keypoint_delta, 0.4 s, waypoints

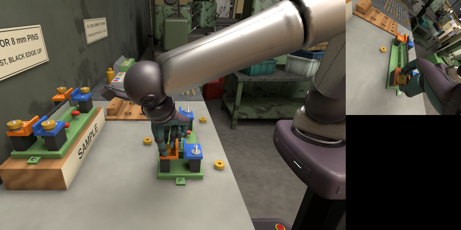R -16 317 456, 0 100 1, 36 0 93, 19, tips 10 30 123, 24 64 125, 6 64 124, -10 43 56, -22 42 51. Base. Camera 408, 0 44 90, 100 -1 0

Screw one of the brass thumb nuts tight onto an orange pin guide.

R500500500495500489504500512t501492500i500508500m500508500r500500501l501499502 B500500500
